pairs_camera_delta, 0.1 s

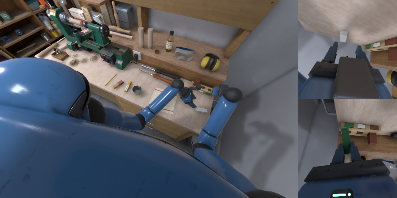R 466 -58 684, 31 -18 93, -95 -14 29, 23. L 323 23 713, 69 47 55, 20 -86 47, 59. Base. Camera 902, 0 -48 -88

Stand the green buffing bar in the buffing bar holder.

R: position x=+7 y=-17 z=+10 rotation rx=+4.0 ry=-1.6 rz=+7.4 grip=-23 | L: position x=+0 y=+0 z=+0 | base forward=+0 left=+0 turn_left=+0.0
